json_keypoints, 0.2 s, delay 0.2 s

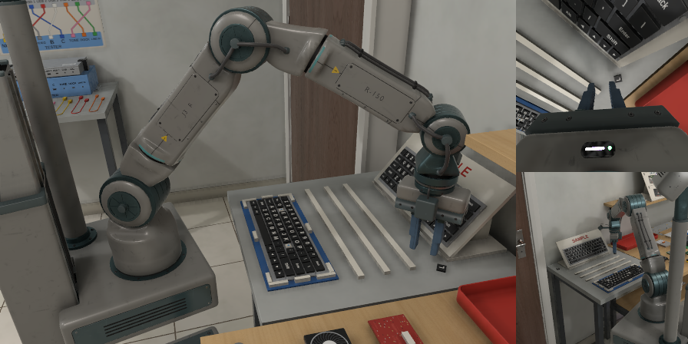R 507 -342 43, -1 1 -100, 49 -87 -1, 26. Base. Camera -25 -799 518, 37 82 -44, 90 -43 -5
{"arm": {"points": [507.2, -342.8, 163.2, 495.3, -322.1, 43.3, 517.8, -362.1, 43.0]}, "base": [0.0, 0.0, 0.000]}

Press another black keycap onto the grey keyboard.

{"arm": {"points": [527.2, -370.1, 152.6, 514.4, -350.7, 32.7, 540.5, -388.6, 32.6]}}
